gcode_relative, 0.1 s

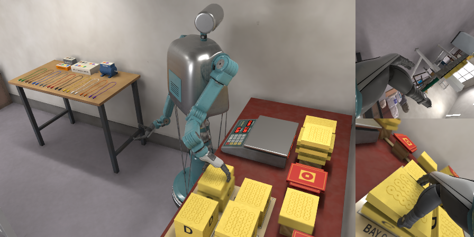R -216 -574 935, 2 -2 -100, 61 -79 3, 96, tips 17 -14 121, 21 111 121, 4 110 123. L -380 236 740, -92 2 39, 39 1 92, 96, tips 15 12 123, 21 -106 124, 4 -106 125. Base. Camera -744 -1469 1933, 31 78 -54, 91 -41 -7

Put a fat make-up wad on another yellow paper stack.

T1 G91 G1 X0.3 Y0.2 Z-0.9 A0.0 B0.0 C0.0 S94.8
